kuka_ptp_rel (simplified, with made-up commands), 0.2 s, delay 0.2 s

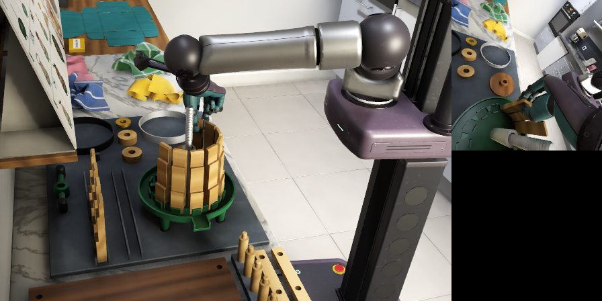R joints -63 65 -74 80 27 93 107, 502 114 191, -3 0 -100, -44 -90 1, 4, tips 14 34 124, 26 52 126, 5 54 125, -9 40 62, -20 38 54. Torso joints 753. Base. Camera 630 1134 791, -16 -83 -54, -99 14 7

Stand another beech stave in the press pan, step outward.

PTP_REL {A1 -0.23, A2 -1.39, A3 -1.08, A4 -0.66, A5 -1.12, A6 1.61, A7 -0.56}
GRIP(30.0)
SET_thumb({thumb_x 0.3, thumb_y -12.0, thumb_z -0.3})
SET_index({index_x 0.5, index_y 16.9, index_z -1.1})
SET_middle({middle_x 0.0, middle_y 12.3, middle_z 0.2})
SET_ring({ring_x 0.1, ring_y -0.2, ring_z 1.5})
SET_little({little_x -0.5, little_y 0.1, little_z 1.2})
